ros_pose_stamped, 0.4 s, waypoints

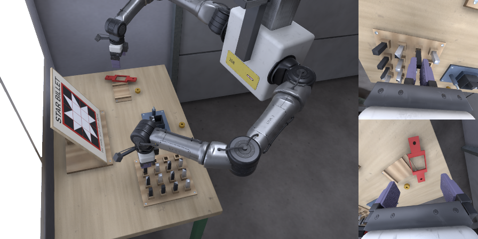R 465 -452 139, 0 0 -100, -60 -80 0, 94. L 606 124 97, 0 0 -100, -25 -97 0, 12. Camera 862 683 1034, -38 -55 -75, -86 51 7
right_pose: {position: {x: 0.4648, y: -0.4524, z: 0.1391}, orientation: {x: 0.949, y: -0.316, z: 0.001, w: 0.000}}
right_gripper: {position: 0.0939}
left_pose: {position: {x: 0.6057, y: 0.1244, z: 0.0965}, orientation: {x: -0.992, y: 0.125, z: 0.001, w: 0.002}}
left_gripper: {position: 0.0121}

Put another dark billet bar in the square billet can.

right_pose: {position: {x: 0.4650, y: -0.4528, z: 0.1390}, orientation: {x: 0.949, y: -0.317, z: 0.000, w: -0.003}}
left_pose: {position: {x: 0.5700, y: 0.0640, z: 0.1565}, orientation: {x: -0.992, y: 0.126, z: 0.002, w: 0.002}}
left_gripper: {position: 0.0082}
